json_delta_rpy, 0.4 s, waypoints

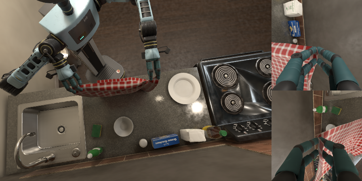R 407 -323 1430, 65 -36 -67, -49 48 -73, 0, tips 18 0 130, 19 10 132, -19 12 131, -19 -1 129. L 678 -50 1453, 65 -64 -41, 29 -29 91, 0, tips 18 4 132, 19 -6 132, -19 -6 133, -19 7 133. Camera 740 -278 2153, -13 17 -98, 81 59 -1

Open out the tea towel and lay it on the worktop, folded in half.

{"right": {"position": {"x": 28.6, "y": -29.1, "z": -37.3}, "rotation": {"roll": -0.1, "pitch": 1.4, "yaw": -1.1}, "thumb": {"thumb_x": 1.0, "thumb_y": 22.4, "thumb_z": -14.1}, "index": {"index_x": 0.0, "index_y": -37.3, "index_z": -26.2}, "middle": {"middle_x": 0.0, "middle_y": -33.7, "middle_z": -21.3}, "ring": {"ring_x": 0.0, "ring_y": 29.1, "ring_z": -22.4}}, "left": {"position": {"x": 29.0, "y": -29.0, "z": -37.9}, "rotation": {"roll": -3.8, "pitch": -3.7, "yaw": 0.1}, "thumb": {"thumb_x": 0.2, "thumb_y": -25.7, "thumb_z": -16.2}, "index": {"index_x": 0.0, "index_y": 37.7, "index_z": -27.7}, "middle": {"middle_x": 0.0, "middle_y": 37.8, "middle_z": -28.3}, "ring": {"ring_x": 0.0, "ring_y": -38.5, "ring_z": -28.4}}}
